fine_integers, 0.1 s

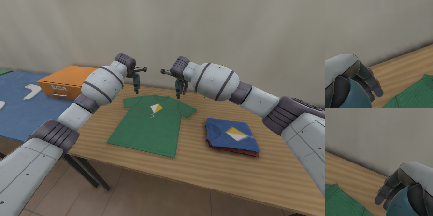R 905 -162 896, -1 1 -100, 86 -51 -1, 41, tips 22 27 153, 30 89 154, 6 89 154. L 983 138 900, -1 -1 -100, -100 -5 1, 42, tips 21 -27 153, 30 -89 155, 6 -89 154. Base. Head -3 40. Camera 239 -5 1337, 77 -4 -64, -5 -100 0
90541,-16211,89619,-27229,-15495,16,4137,2169,2731,15280,2957,8904,15432,596,8912,15420,98257,13802,89963,22628,-21584,-101,4211,2148,-2673,15309,2964,-8900,15450,593,-8948,15445,0,0,0,-516,6976

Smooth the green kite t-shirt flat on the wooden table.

91047,-16438,87619,-27470,-15160,-101,4117,2158,2723,15278,2954,8909,15429,599,8975,15400,99761,13321,87962,22745,-21583,92,4255,2166,-2640,15309,2963,-8965,15472,590,-8944,15449,-19,-14,-1,-497,6981
